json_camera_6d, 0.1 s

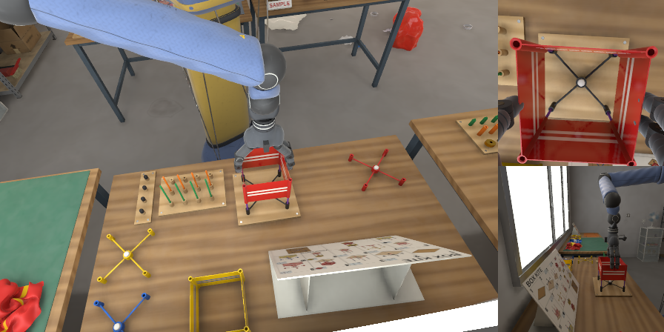R 47 -5 845, 5 59 81, 99 -13 3, 138, tips 0 -81 177, 15 79 179, -15 79 178. Base. Camera 869, -7 -60 -80
{"arm": {"position": [0.047, -0.005, 0.845], "rotation": [-0.122, -0.800, 0.588, 0.991, -0.127, 0.034], "gripper": 0.138, "thumb": [0.000, -0.081, 0.177], "index": [0.015, 0.079, 0.179], "middle": [-0.015, 0.079, 0.178]}, "base": [0.000, 0.000, 0.000]}

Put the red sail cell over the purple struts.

{"arm": {"position": [0.049, 0.011, 0.866], "rotation": [-0.123, -0.798, 0.590, 0.991, -0.129, 0.031], "gripper": 0.123, "thumb": [0.000, -0.072, 0.179], "index": [0.015, 0.071, 0.180], "middle": [-0.015, 0.070, 0.179]}, "base": [0.000, 0.000, 0.000]}
